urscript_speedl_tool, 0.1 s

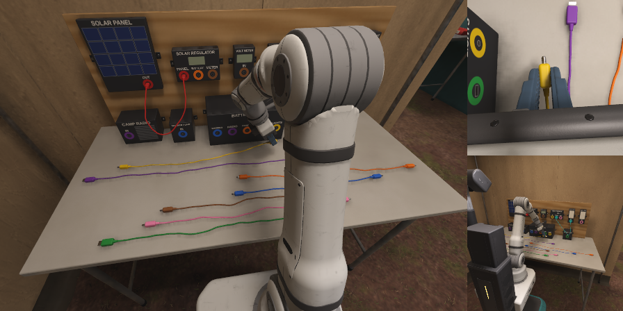R 144 474 572, 48 87 12, 26 -1 -97, 13. Base. Head -8 44. Camera 550, 0 70 72, 100 0 0

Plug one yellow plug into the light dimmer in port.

speedl(in_tool([0.124, -0.052, -0.118, 0.55, 0.00, -0.95]), a=5)
rq_move(255)
set_base([0.000, 0.000, 0.00])
set_head([0.00, 0.00])
